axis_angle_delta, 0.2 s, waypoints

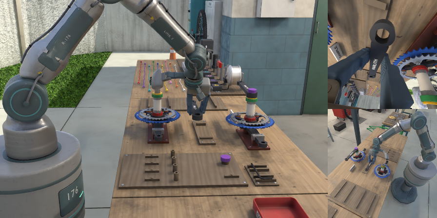R 457 424 83, -11 40 -91, -96 -27 0, 30. Base. Camera 680 -838 513, -24 92 -32, 97 26 0

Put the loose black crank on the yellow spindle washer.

position: -4.8 2.0 3.8; rotation: 0.33 0.62 0.71 0.2; gripper: 0.0
base: 0.0 0.0 0.0
